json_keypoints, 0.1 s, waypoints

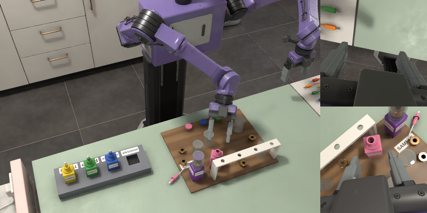R 584 -114 971, 57 -39 -72, -56 -83 0, 54. L 432 339 981, 0 0 -100, 0 -100 0, 94. Base. Camera 1214 -629 1971, -62 28 -73, 41 91 0
{"right": {"points": [515.4, -67.5, 1057.4, 605.0, -83.8, 971.0, 563.3, -145.0, 971.0]}, "left": {"points": [432.4, 338.6, 1101.3, 432.3, 281.7, 981.3, 432.3, 395.7, 981.4]}, "base": [0.0, 0.0, 0.000]}

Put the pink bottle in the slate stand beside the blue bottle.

{"right": {"points": [545.4, -86.0, 1022.3, 635.0, -102.8, 935.9, 593.0, -163.8, 936.1]}, "left": {"points": [432.4, 338.6, 1101.3, 432.3, 281.7, 981.2, 432.3, 395.7, 981.3]}, "base": [0.0, 0.0, -0.001]}
